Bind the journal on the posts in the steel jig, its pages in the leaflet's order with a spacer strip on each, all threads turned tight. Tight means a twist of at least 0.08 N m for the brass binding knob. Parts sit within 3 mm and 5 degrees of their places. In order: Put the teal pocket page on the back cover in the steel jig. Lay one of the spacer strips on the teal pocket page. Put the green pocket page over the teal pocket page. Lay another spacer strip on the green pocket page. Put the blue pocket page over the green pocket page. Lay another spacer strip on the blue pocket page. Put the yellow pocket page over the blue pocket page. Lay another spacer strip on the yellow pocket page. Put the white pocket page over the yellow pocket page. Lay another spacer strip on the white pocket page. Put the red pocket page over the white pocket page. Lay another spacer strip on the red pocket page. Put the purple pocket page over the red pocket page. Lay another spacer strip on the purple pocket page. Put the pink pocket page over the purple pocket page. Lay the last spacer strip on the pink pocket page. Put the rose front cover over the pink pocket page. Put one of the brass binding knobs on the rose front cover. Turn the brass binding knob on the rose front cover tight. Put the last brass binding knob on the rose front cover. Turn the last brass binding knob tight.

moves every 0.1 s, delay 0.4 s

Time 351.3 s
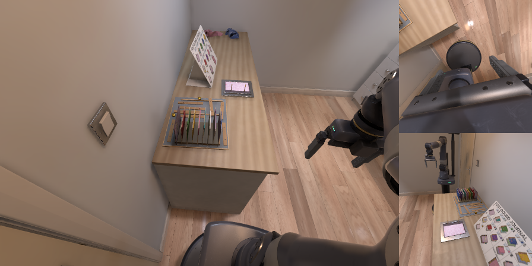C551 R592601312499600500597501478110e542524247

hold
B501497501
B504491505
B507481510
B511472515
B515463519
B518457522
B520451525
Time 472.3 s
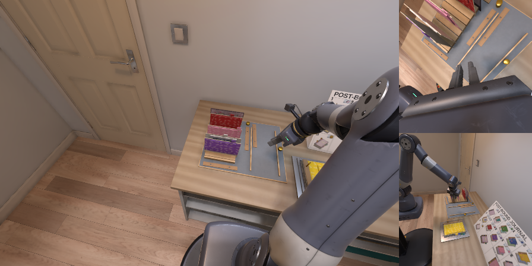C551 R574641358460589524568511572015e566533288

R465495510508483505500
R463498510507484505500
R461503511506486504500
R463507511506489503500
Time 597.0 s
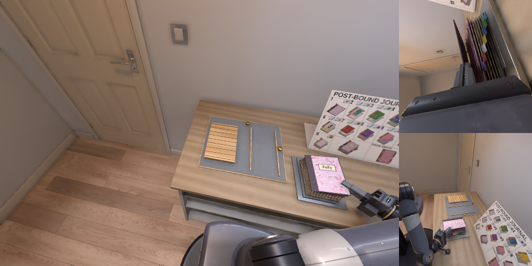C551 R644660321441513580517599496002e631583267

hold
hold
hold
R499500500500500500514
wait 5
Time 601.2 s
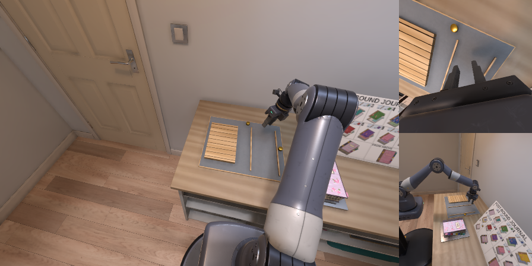C551 R586661400481598505587515548031e572566325

R490513512500498496500
R496506505
hold
hold
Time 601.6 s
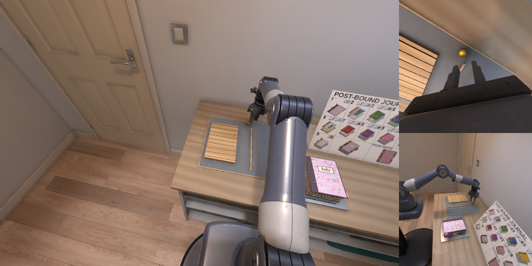C551 R574671415497600500581502559031e562584337

hold
hold
R500499499500499500500
hold
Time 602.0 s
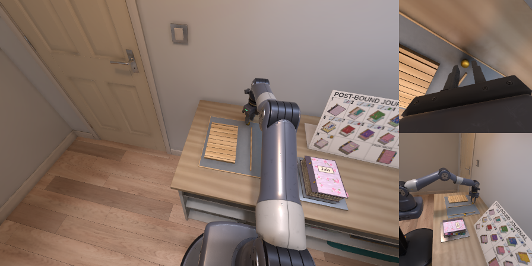C551 R572674417500600500580500560031e560587338

hold
hold
hold
hold
hold
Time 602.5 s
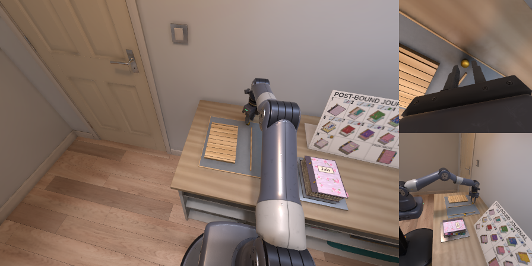C551 R572674417500600500580500560031e560586338

R502499498
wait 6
R498505500500501500500
R497511501
R498511500
R500508499
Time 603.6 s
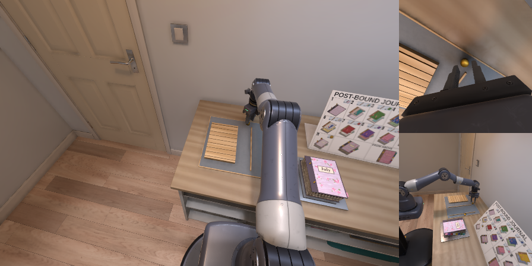C551 R573674417500600500580500560031e561586338

R501505499
hold
R500500499
R500500499501500500469
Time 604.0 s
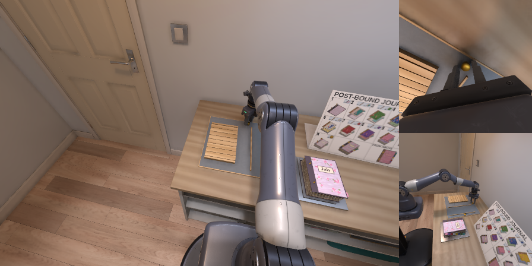C551 R572678417500600500580500560031e560589339

R500499499
R500499499500500500500
R500499499
hold
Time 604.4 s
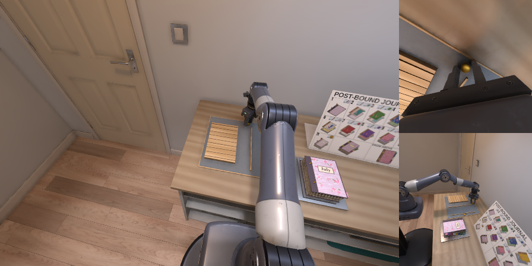C551 R572679417500600500580500560030e560589339

hold
R501485499
R502471497500499500500
R506466486500494500500
R512472475500488500500
